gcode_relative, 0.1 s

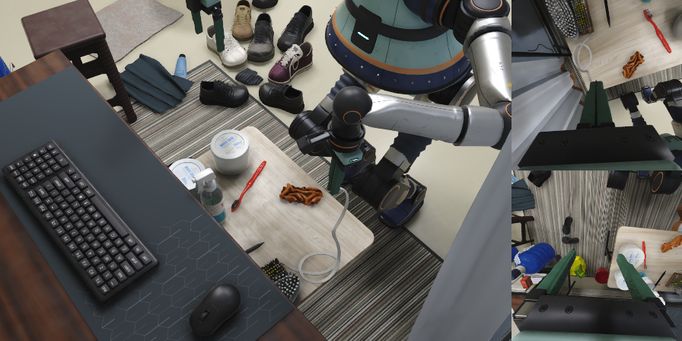R 438 -236 863, 0 0 -100, 0 100 0, 80. L 490 260 805, 11 1 -99, -26 -96 -3, 1. Camera 1000 694 1750, -35 -49 -80, -77 63 -4

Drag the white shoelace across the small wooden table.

T2 G91 G1 X0.1 Y-1.1 Z-0.7 A-0.2 B0.1 C0.7 S0.0
